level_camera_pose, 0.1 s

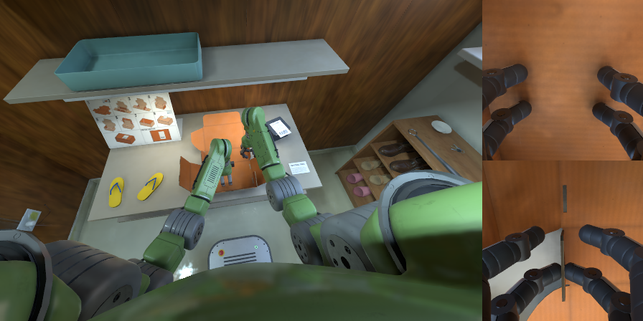R 48 704 469, 0 100 1, -99 0 -15, 28, tips 18 -22 147, 18 22 147, -18 7 144, -18 -7 144. L -79 772 366, 1 100 -1, -16 1 99, 58, tips 18 37 146, 18 -38 146, -18 -37 147, -18 37 146. Base. Camera 790, 0 86 52, 100 0 0
R512676367500600501401500485028t500500500i500500500m500500500r500500500 L480693341501600499484501599058t500500500i500500500m500500500r500500500 B500500500

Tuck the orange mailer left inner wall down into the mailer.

R513676362500600500401500485028m500486493r500514493 L480696341500600500484500599043i500506501m500501500r500507502
